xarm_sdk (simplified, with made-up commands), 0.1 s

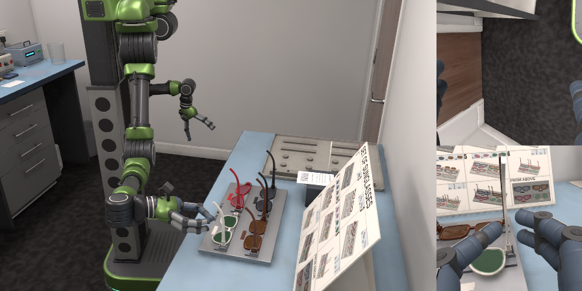R 359 -760 1000, 94 -32 -9, -31 -95 4, 14, tips 0 -16 145, 12 15 146, -12 15 146. L 234 192 822, 51 -16 -84, -82 20 -53, 126, tips 0 75 145, 12 -74 147, -12 -74 147. Base. Camera 461 -1624 1652, -7 89 -44, 100 7 -2
right.set_servo_cartesian([358.5, -760.3, 1000.1, 156.0, -84.1, 5.5])
right.set_gripper_position(91)
right.move_thumb(0.0, -15.9, 145.5)
right.move_index(11.5, 14.6, 146.5)
right.move_middle(-11.5, 14.9, 146.2)
left.set_servo_cartesian([233.7, 191.8, 821.5, -147.6, -1.9, -104.8])
left.set_gripper_position(850)
left.move_thumb(0.0, 75.2, 145.4)
left.move_index(11.5, -74.1, 146.5)
left.move_middle(-11.5, -74.1, 146.5)
base.move(0.0, 0.0, 0.0)

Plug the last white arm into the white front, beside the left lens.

right.set_servo_cartesian([337.9, -781.8, 1045.1, 85.4, -87.6, 69.6])
right.set_gripper_position(90)
right.move_thumb(0.0, -16.0, 145.0)
right.move_index(11.5, 15.3, 145.9)
right.move_middle(-11.5, 15.3, 146.1)
left.set_servo_cartesian([233.6, 191.7, 821.4, -147.7, -2.0, -104.8])
